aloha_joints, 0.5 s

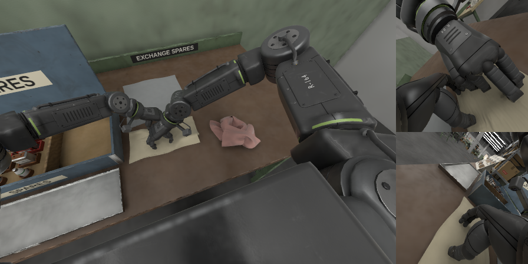R joints 92 26 -121 105 99 -25 -22, 422 15 14, 0 0 -100, 0 100 0, 50, tips 13 8 104, 20 71 106, 5 71 105, -8 33 56, -18 32 50. L joints 83 28 -108 86 113 -39 -47, 501 13 13, 0 0 -100, 0 100 0, 50, tips 13 -8 105, 20 -71 105, 5 -71 105, -8 -34 56, -18 -33 50. Torso joints 683. Base. Head -20 58. Camera 119 -23 539, 49 -18 -85, -34 -94 0
[1.451, 0.488, -1.885, 1.506, 1.969, -0.676, -0.818, 0.63, 0.013, -0.008, 0.105, 0.020, -0.071, 0.105, 0.005, -0.071, 0.105, -0.008, -0.034, 0.056, -0.018, -0.033, 0.050, 1.611, 0.456, -2.117, 1.824, 1.730, -0.430, -0.389, 0.62, 0.013, 0.008, 0.104, 0.020, 0.071, 0.106, 0.005, 0.071, 0.105, -0.008, 0.033, 0.056, -0.018, 0.032, 0.050, 0.683, 0.000, 0.000, 0.000, -0.346, 1.013]

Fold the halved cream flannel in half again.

[1.442, 0.484, -1.882, 1.496, 1.969, -0.677, -0.825, 0.63, 0.013, -0.008, 0.105, 0.020, -0.071, 0.105, 0.005, -0.071, 0.105, -0.008, -0.034, 0.056, -0.017, -0.033, 0.049, 1.598, 0.452, -2.113, 1.811, 1.734, -0.430, -0.401, 0.64, 0.013, 0.007, 0.104, 0.020, 0.071, 0.106, 0.005, 0.071, 0.105, -0.008, 0.034, 0.056, -0.017, 0.032, 0.050, 0.683, 0.000, 0.000, 0.000, -0.346, 1.013]
